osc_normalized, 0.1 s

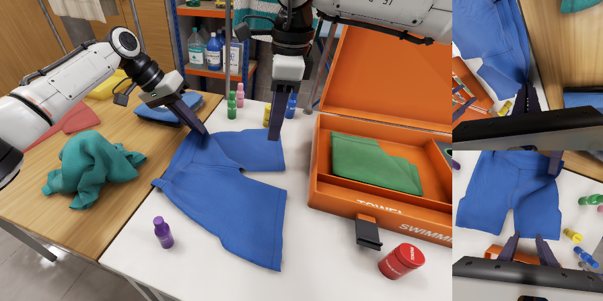R 528 -150 898, -1 1 -100, 96 -27 -1, 44. L 625 26 834, 1 -54 -84, 53 71 -46, 3. Base. Head -5 42. Camera 153 -7 1177, 74 -7 -67, -9 -100 0

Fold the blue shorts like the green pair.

[0.066, -0.015, -0.018, 0.001, 0.002, 0.020, 0.34, 0.000, 0.000, 0.000, 0.000, 0.000, 0.000, 1.00, 0.000, 0.000, 0.000, 0.000, 0.000]
